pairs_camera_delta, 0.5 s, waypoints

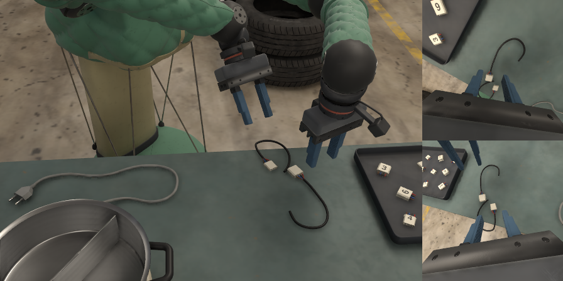R 100 -54 988, 32 94 8, -86 33 -39, 42. L 216 29 893, -4 72 69, -87 32 -38, 42. Camera 700, 0 -76 -64

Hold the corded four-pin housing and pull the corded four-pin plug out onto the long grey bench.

R: position x=-2 y=-8 z=+0 rotation rx=+0.0 ry=+0.0 rz=+0.2 | L: position x=+3 y=-1 z=-8 rotation rx=-0.2 ry=+0.1 rz=-0.2
